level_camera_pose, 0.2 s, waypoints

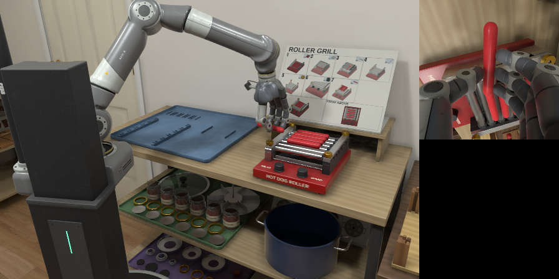R 207 475 1241, 14 98 12, 73 -19 66, 14, tips 0 -19 175, 30 18 178, 0 18 178, -30 18 178. Base. Camera 620, -2 39 92, 100 5 0
R552619560514598512573481566014t500500500i500500500m500500500r500500500 B500500500

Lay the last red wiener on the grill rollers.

R561618549514598515565480573000t500507497i500496498m500498499r500496498
